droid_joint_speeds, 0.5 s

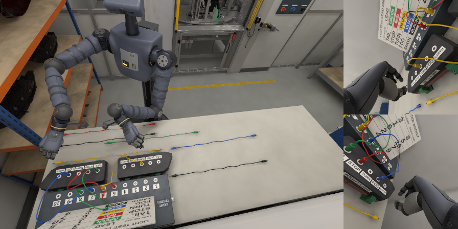R joints 84 16 -94 72 35 -54 41, 736 -45 160, 38 -28 -88, 85 49 21, 7, tips 15 31 124, 15 62 125, 7 43 74, -10 41 66, -22 39 60. L joints 26 3 -19 109 -58 -114 12, 495 300 159, -22 59 -78, -77 -60 -23, 6, tips 15 -31 124, 15 -62 125, 7 -44 75, -10 -40 66, -21 -39 59. Torso joints 742. Base. Camera 780 558 908, -57 -21 -79, -42 90 6

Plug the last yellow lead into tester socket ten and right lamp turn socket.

[-0.01, 0.04, -0.31, 0.05, -0.36, 0.07, -0.20, 0.93, 0.000, 0.000, 0.000, 0.000, 0.000, 0.000, 0.000, 0.000, 0.000, 0.000, 0.000, 0.000, 0.000, 0.000, 0.000, -0.31, 0.25, -0.05, 0.22, 0.14, 0.05, -0.30, 0.93, 0.000, 0.000, 0.000, 0.000, 0.000, 0.000, 0.000, 0.000, 0.000, 0.000, 0.000, 0.000, 0.000, 0.000, 0.000, 0.000, 0.000, 0.000, 0.000]
